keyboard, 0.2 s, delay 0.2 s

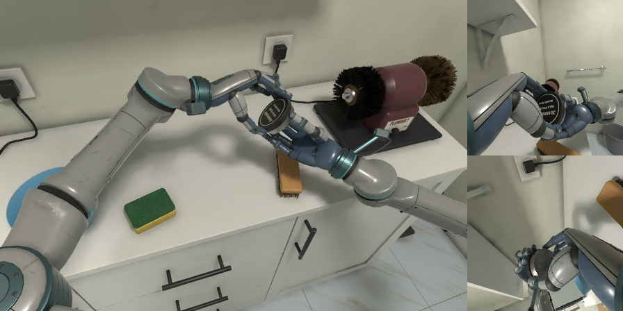R 119 399 460, -75 -66 8, -41 55 73, 35, tips 13 13 124, 22 86 123, 5 40 110, -16 84 121, -29 102 98. L 94 386 455, 76 64 -11, -53 52 -68, 69, tips 15 -5 123, 21 -88 123, 4 -88 123, -12 -83 120, -28 -83 106. Camera 610, 3 75 66, 100 -5 0

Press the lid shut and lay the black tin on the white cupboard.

R> x15 L> d3 f3 s1 x15
